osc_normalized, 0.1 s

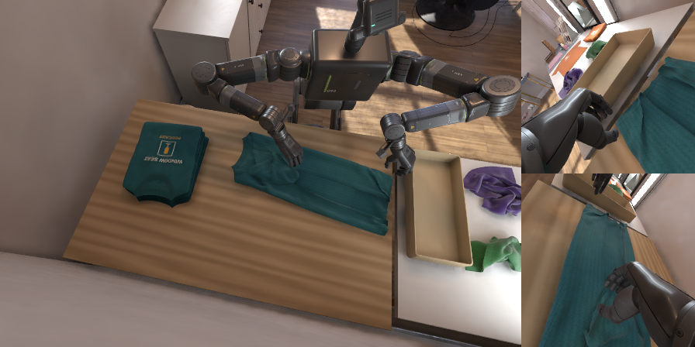R 335 -196 64, -2 1 -100, 63 78 0, 35, tips 15 22 124, 21 71 125, 4 72 126, -12 72 121, -27 75 109. L 401 204 98, 0 0 -100, -56 -83 0, 30, tips 15 -24 124, 21 -69 125, 4 -69 125, -13 -70 122, -27 -72 109. Base. Camera 861 -297 1070, -40 -2 -92, -3 100 -1

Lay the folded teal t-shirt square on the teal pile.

[0.037, -0.033, 0.065, -0.001, -0.002, 0.047, 0.26, 0.000, 0.000, 0.000, 0.000, 0.000, 0.000, 0.000, 0.000, 0.000, 0.000, 0.000, 0.000, 0.000, 0.000, 0.000, 0.000, 0.000, 0.000, 0.000, 0.000, 0.000, 0.38, 0.000, 0.000, 0.000, 0.000, 0.000, 0.000, 0.000, 0.000, 0.000, 0.000, 0.000, 0.000, 0.000, 0.000, 0.000, 0.000, 0.000, 0.000]
